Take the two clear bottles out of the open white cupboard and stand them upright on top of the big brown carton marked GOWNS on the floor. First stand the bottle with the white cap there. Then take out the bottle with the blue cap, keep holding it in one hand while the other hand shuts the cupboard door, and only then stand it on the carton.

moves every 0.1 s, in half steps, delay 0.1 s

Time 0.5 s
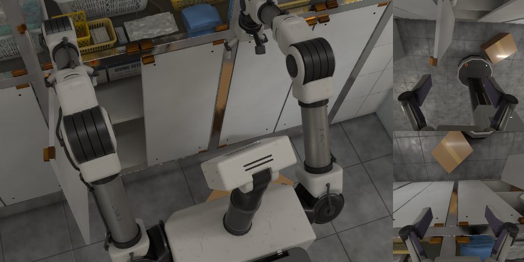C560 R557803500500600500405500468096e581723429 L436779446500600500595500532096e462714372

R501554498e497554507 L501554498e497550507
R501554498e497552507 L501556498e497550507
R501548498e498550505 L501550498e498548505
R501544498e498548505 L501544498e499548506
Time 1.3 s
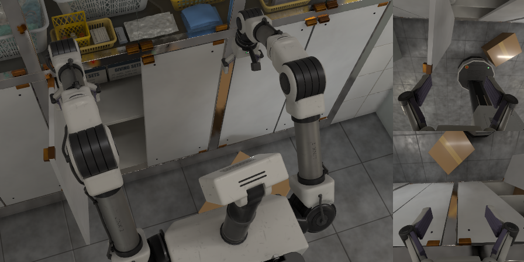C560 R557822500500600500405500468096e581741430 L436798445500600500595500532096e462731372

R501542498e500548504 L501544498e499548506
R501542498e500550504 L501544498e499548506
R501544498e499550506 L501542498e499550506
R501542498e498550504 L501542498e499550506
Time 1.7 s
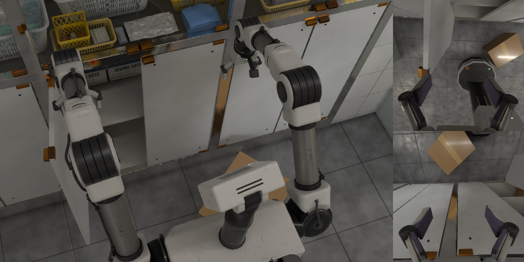C560 R557831500500600500405500468096e581750430 L436807445500600500595500532096e462740372

R501546498e499552506 L501546498e499550506
R501544498e498550504 L501546498e499550506
R501546498e499550506 L501544498e499548506
R501544498e500548504 L501542498e499548506
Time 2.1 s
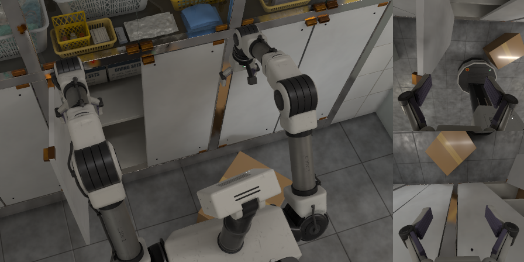C560 R557840500500600500405500468096e581759430 L436816446500600500595500532096e462749372

R501538498e498548504 L501536498e500548504
R501526498e500542500 L501526498e500544504
Re499526502 L501512498e500528504
hold
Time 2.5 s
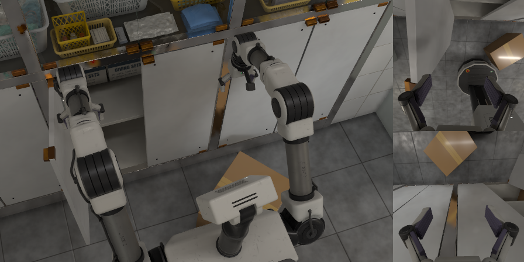C560 R557848500500600500405500468096e581768429 L436824446500600500595500532096e462758372

hold
hold
hold
hold
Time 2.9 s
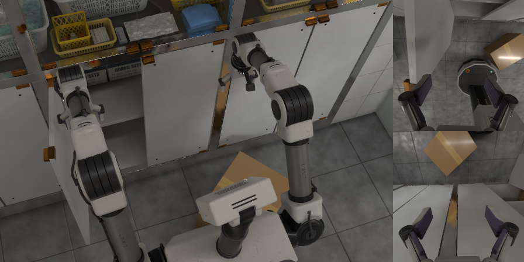C560 R557848500500600500405500468096e581769429 L436824446500600500595500532096e462759372

L502510510506498501460
L504522524514498502500
L503536541523498504500
L505544553527496503500
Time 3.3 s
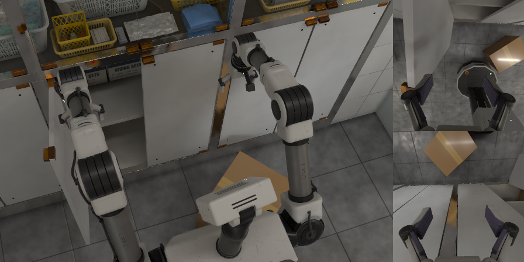C560 R557848500500600500405500468096e581769429 L436826448500600504594499533084e462759372

L505552562533494504500
L504558568537494506500
L503560572539494507500
L499558570539494507500
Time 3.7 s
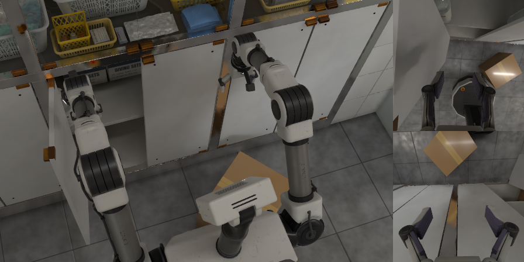C560 R557848500500600500405500468096e581769429 L436836460496597523593495535056e463760375

L497558569539494507500
R501500498 L496558566539494507500
L496560566539494507500
L495558564538492508500
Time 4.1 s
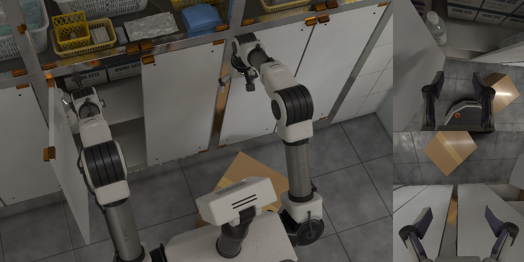C560 R557848500500600500405500468096e581769429 L436848473490588546592491537056e464764382

L489556559536488512500
L485556557535484516500
L486554555532480517500
L489550552531480519500
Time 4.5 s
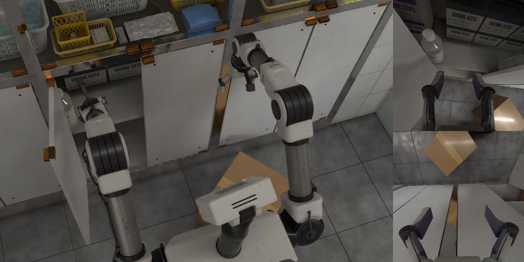C560 R557848500500600500405500468096e581769429 L434859486480574564590488542056e464770392

L490544546527480519500
L488540536522478519500
L487536529518478519500
L486534522516478518500
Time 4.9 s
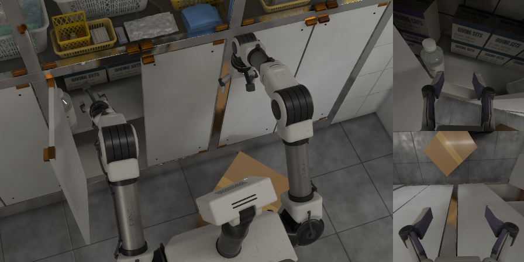C560 R557848500500600500405500468096e581769429 L431868495463559572585491552056e470780404

L486530520513478519500
L485528518513476519500
L486528516511476518500
L487526514512476517500
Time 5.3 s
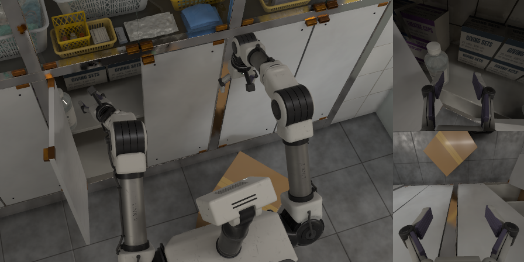C560 R557848500500600500405500468096e581768429 L428875500446547570577495564056e474789413

L488520512512474517500
L489518510510474516500
L492512507509474515500
L493508506509474515500
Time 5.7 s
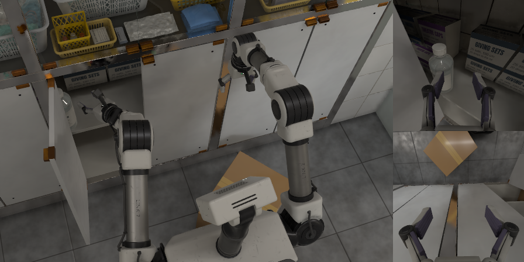C560 R557848500500600500405500468096e581768429 L425879503430535562566498575056e478800419

L496504505507472514500
L496500505506472511500
L492498507505472509500
L485496509505472509500
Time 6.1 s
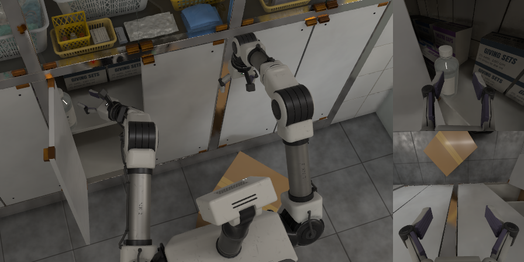C560 R557848500500600500405500468096e581768429 L424881504417526549551500586056e481809424

L474498510504474506500
L466498511502478505500
L468498507501484503500
L474500504499488502500
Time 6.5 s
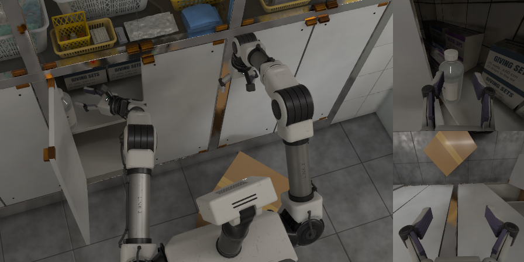C560 R557848500500600500405500468096e581768429 L420881506408521534535500594056e479819427

hold
L494498499
hold
hold
hold
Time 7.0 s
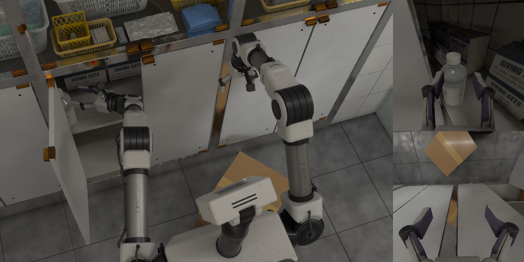C560 R557848500500600500405500468096e581768429 L416881507407521529530501595056e476823428

hold
L500496496
hold
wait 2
L487500500502496501500
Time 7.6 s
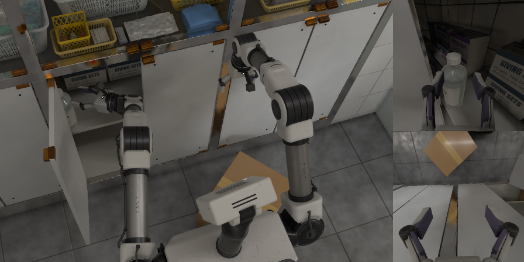C560 R557848500500600500405500468096e581768429 L416880507407521529530501595056e476822428

L471502502503490499500
L458504505503486499500
L456502504500486500500
L457500502500486500500
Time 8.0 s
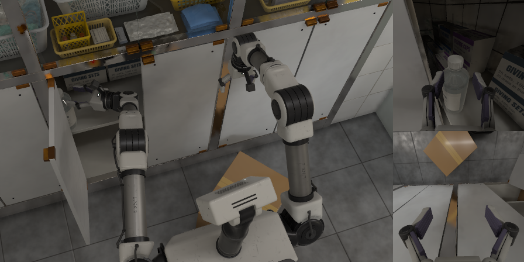C560 R557848500500600500405500468096e581768429 L411881508405521523523499597056e473827428

L462498500500488500500
L461498500502488501500
L460498501502490501500
L460498501
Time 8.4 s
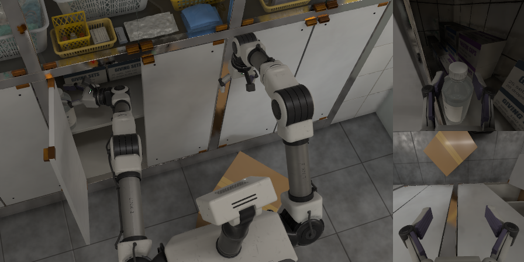C560 R557848500500600500405500468096e581768429 L403881509403521514515499599056e468837429

L462498500
L472498498499500502500
L479498497
hold
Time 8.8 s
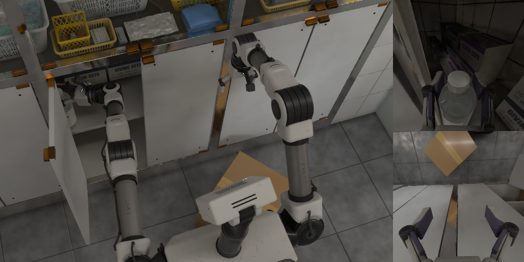C560 R557848500500600500405500468096e581768429 L396881510403521512512500599056e464846429

hold
hold
L502496495500500500460
L501498494500500500460
L501498494500500500460
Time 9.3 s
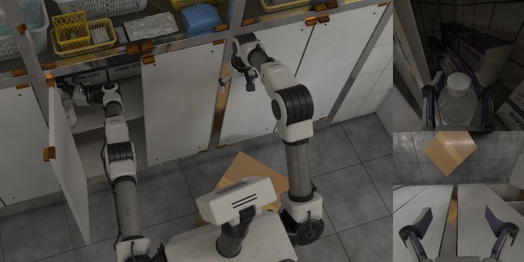C560 R557848500500600500405500468096e581768429 L395881510403521512512500599053e463848428

L501498494500500500464
hold
hold
L501494494
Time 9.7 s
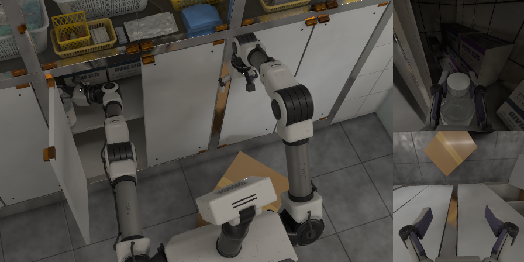C560 R557848500500600500405500468096e581768429 L395881510403521512512500599035e463849428

L500490496
L500482496
L501474494
L503468493
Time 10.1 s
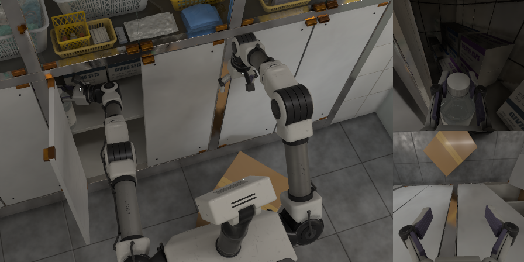C560 R557848501500600500405500468096e581768429 L395881510403521512512500599035e463848428

L503472493
L505478494
L502486495
hold
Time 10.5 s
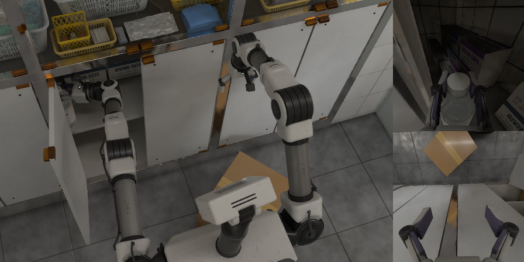C560 R557848500500600500405500468096e581768429 L395877510403521512512500599035e463843429

hold
hold
hold
L503492493
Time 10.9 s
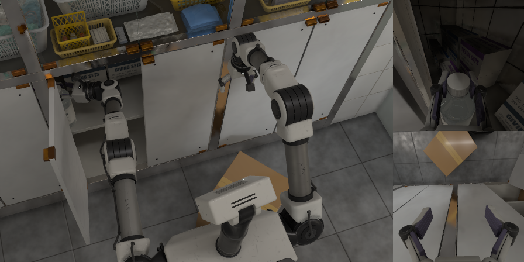C560 R557848500500600500405500468096e581768429 L395877510403521512512500599035e463843429

L504490491
L504490491
hold
hold
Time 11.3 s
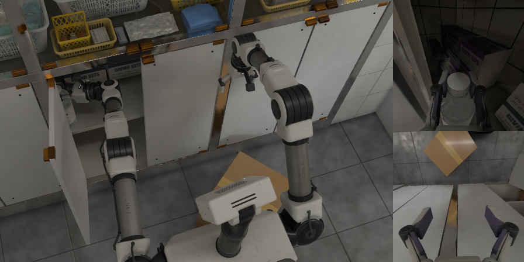C560 R557848500500600500405500468096e581768429 L395876509403521512512500599035e463841429

R497508492497504503500 L511494496502504501500
R493518486490508507500 L521494498502508501500
R489530480485512509500 L535492501500512500500
R485536475482516511500 L544494500499514497500
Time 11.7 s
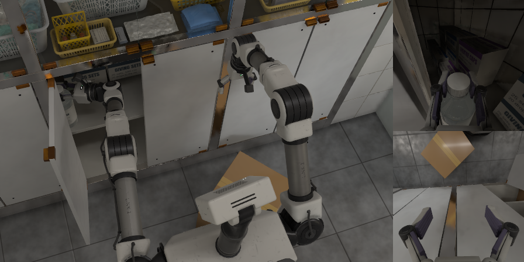C560 R556850499498600496404496471096e581769430 L397876510403520516516499599035e464838428

R481544469478520514500 L553494500501516498500
R478548466475522517500 L557494500500520500500
R478552466472524518500 L561494497500526500500
R476550467472524518500 L561494492500532500500
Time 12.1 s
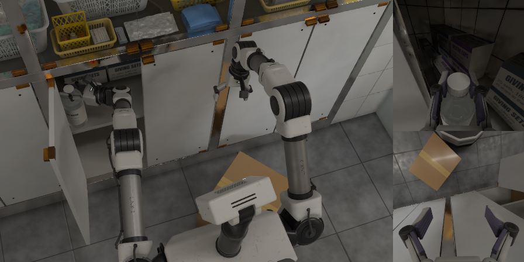C560 R552860494487597482402484486096e582772434 L407876511406520528528500596035e470827428

R476550465473524516500 L556494484500536500500
R476550465473522516500 L552492478500540500500
R476548467473524516500 L545494468498540499500
R476550467472524518500 L543494464498540499500
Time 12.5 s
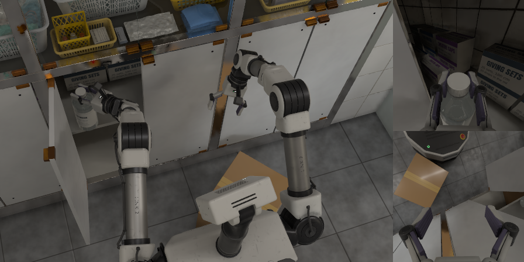C560 R547870487473590467404473505096e583777440 L418876508416520551552499586035e476812425

R476548467472524518500 L540496461500538500500
R476548467472524518500 L540498461500538500500
R475548469473524516500 L543504458500538500500
R475548469474524514500 L549510454500538500500
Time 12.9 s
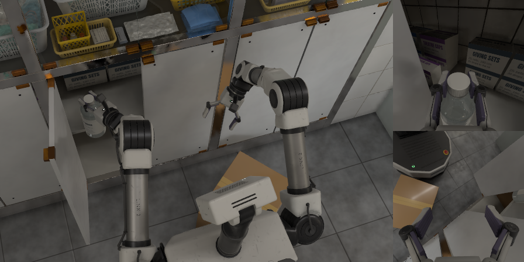C560 R542880481457579456410466527096e584784447 L427876501432521570572500569035e478801420

R475548469474524514500 L557518451500540500500
R477546470471524515500 L565524448500542500500
R477546470471524515500 L572526447500542500500
R478546470473524516500 L578530445501542498500
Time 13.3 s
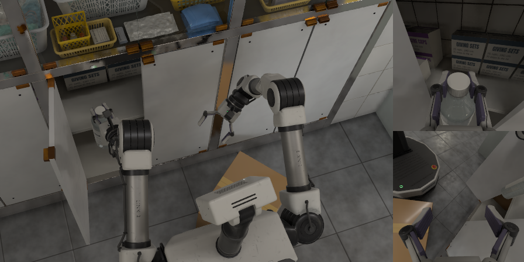C560 R537889476442565450419465548096e584792453 L438881491453521586588500548035e478796417

R477546468473526516500 L581530442501544498500
R477546470474526514500 L582532441502544501500
R477546470472524514500 L582530441502544501500
R477546470472524514500 L585530440502544501500
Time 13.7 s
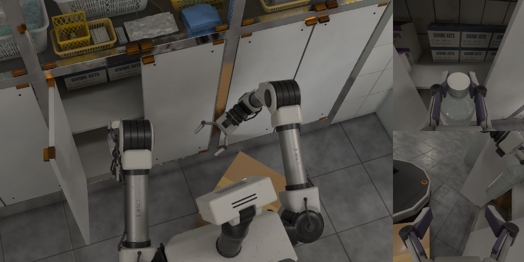C560 R532899470428549451433468567096e584802459 L454887480479521595598499521035e478798418

R478546470472526514500 L585530438502544501500
R477544470474526514500 L586528436502544501500
R475546469474526514500 L587530434500544500500
R473546468474526514500 L586528436501542498500
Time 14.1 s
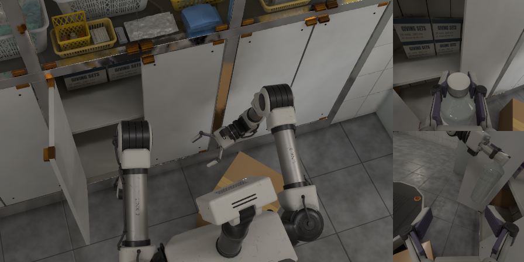C560 R527908464416533456448477582096e582814464 L472894468507521597600499493035e477803421

R473546468472526514500 L580526440503540499500
R467546465472526514500 L574524444502536501500
R455544464473526512500 L562518451502532501500
R440542462475524511500 L553516456502526501500
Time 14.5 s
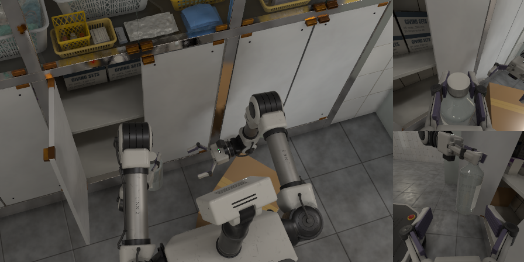C560 R521918458407517467465490593096e577828466 L487899456531522593595499469035e476811424

R424532463481520509500 L543512464503522499500
R415518466489512506500 L531508475502516501500
R416506473497506503500 L517502486502510501500
R422500478499502502500
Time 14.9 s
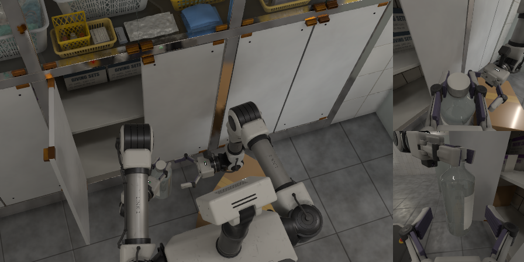C560 R506924451403509476476500597096e562840462 L495902450543521588590499456035e477816426

R435498484
R445496486
R459496488
R471496491
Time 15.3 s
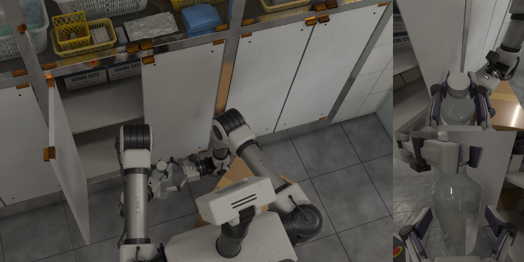C560 R494924448403509476476500597096e549841455 L495902450544521587589499455035e477816426

R486496496
hold
hold
R501498498500500500476
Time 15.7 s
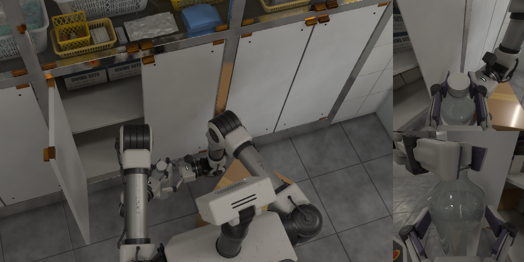C560 R491924448403509476476500597096e546841453 L495902450544521587589499455035e477816426

hold
hold
hold
hold
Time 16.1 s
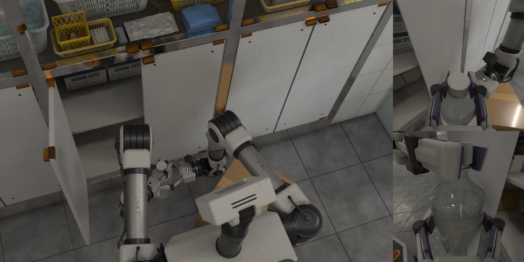C560 R491924447403509476476500597075e546840453 L495902450544521588590500456035e477816426

R500498500500500500496
hold
hold
R498498499500500500504 L502498496500500500531
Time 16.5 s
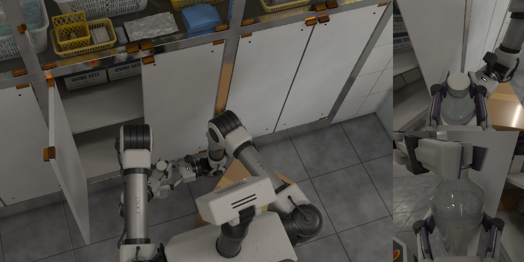C560 R492924448403509476476500597074e546840453 L495902450544521588590500455035e477816426

hold
hold
L501500498
hold
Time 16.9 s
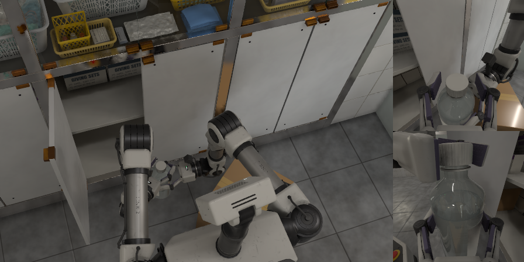C560 R491924448403509476476500597073e546841453 L495902450544521588590500455066e477816426

hold
L499490493
L493476481
L490458484501502498500
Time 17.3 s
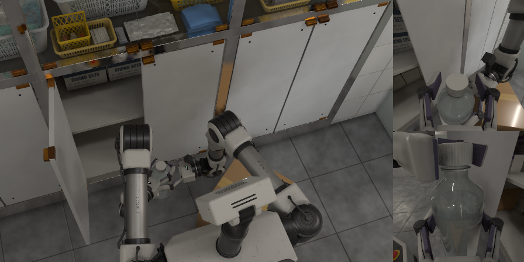C560 R491924448403509476476500597073e546841453 L495901449544521588590500456066e477816426

L490442507502508495500
L485436542501510494500
L473442569498508495500
R512500499500502500500 L460456587496504498500
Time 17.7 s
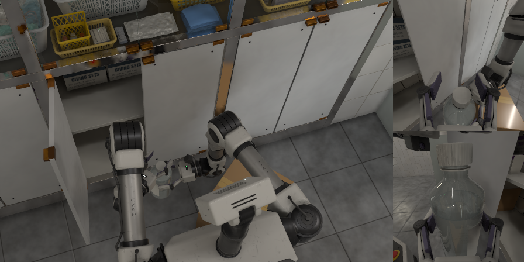C560 R491924448403509476476500597073e546841453 L492891453548519586587497452066e471805421

R529508498500504500500 L449472593493502501500
R553518500500506500500 L443484595491500505500
R571526504500510500500 L439490595489498506500
R586532504500512500500 L438492597489496506500
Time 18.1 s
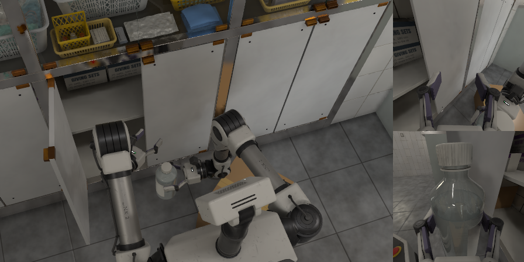C560 R498927448403509479479500598073e549842455 L482886471549523584587495450066e462796415

R599536504500514500500 L436494596489496506500
R609538501500514500500 L437496594490494507500
R614540501500516500500 L435498594490494508500
R612540500500516500500 L439498591490494508500
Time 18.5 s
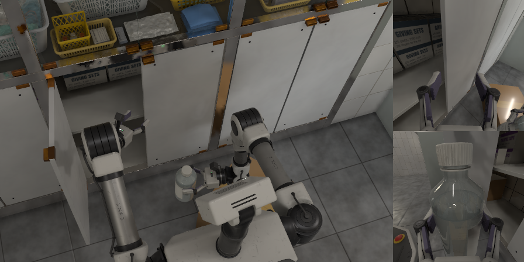C560 R517934449401509489489500599073e565850463 L469885490547531583588495452066e455796413

R613538499500518500500 L441498585490494508500
R613538499500518500500 L446496579492492507500
R614538497500518500500 L449498573492492507500
R614540497500518500500 L455498565494492508500
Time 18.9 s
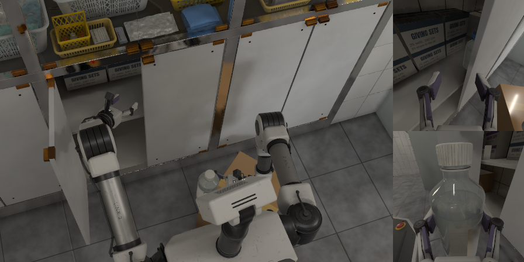C560 R539942449400509501501500600073e587860468 L458885507542538582589497455066e452802415

R612540496500518500500 L459500556495492506500
R609540497502516501500 L468498547496494505500
R601544495502516501500 L474500537497494503500
R586550495500514500500 L484502521498496504500
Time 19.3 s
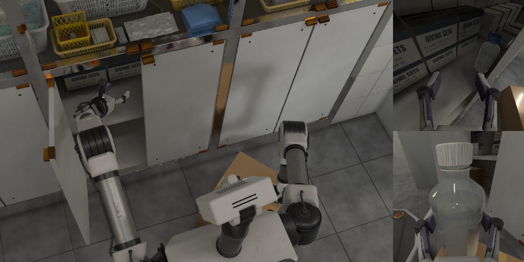C560 R561951449401509513513500599073e608870466 L450884518538543582591499459066e450808417

R566556495500512500500 L493502510
R543556498
R523554497500504500500 L501500498
R510544498
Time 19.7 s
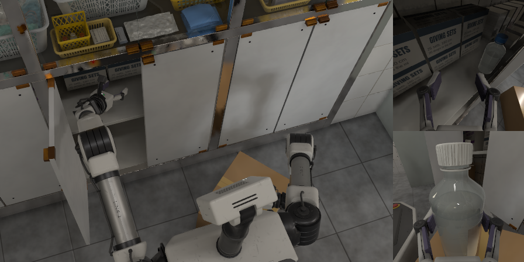C560 R573962449402508519519500598073e616882461 L449885521536544582592500460066e450810418

R501530498 L500498496
R498518499
hold
hold
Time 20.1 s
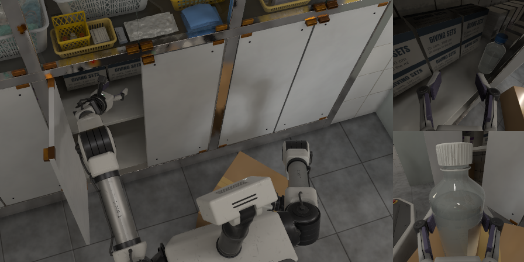C560 R574968449402509520520500598073e614889458 L449885520536544582592500460066e450810418

hold
hold
hold
L497500501
